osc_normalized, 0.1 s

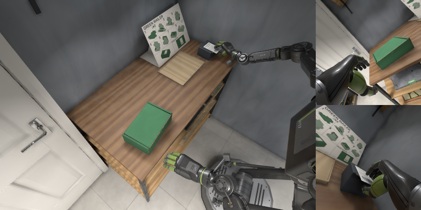R 565 -636 938, 63 -35 -70, 61 -35 72, 34, tips 15 23 124, 21 71 125, 3 72 125, -12 72 122, -28 74 109. L 478 284 1016, 41 -3 -91, -91 10 -41, 70, tips 15 -5 124, 21 -89 126, 4 -89 125, -12 -90 121, -27 -89 109. Base. Camera 443 524 1770, 27 -51 -82, -88 -47 0

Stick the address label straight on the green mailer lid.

[0.000, 0.000, 0.000, 0.000, 0.000, 0.000, 0.30, 0.000, 0.000, 0.000, 0.000, 0.000, 0.000, 0.000, 0.000, 0.000, 0.000, 0.000, 0.000, 0.000, 0.000, 0.000, 0.000, 0.000, 0.000, 0.000, 0.000, 0.000, -0.45, 0.000, 0.000, 0.000, 0.000, 0.000, 0.000, 0.000, 0.000, 0.000, 0.000, 0.000, 0.000, 0.000, 0.000, 0.000, 0.000, 0.000, 0.000]
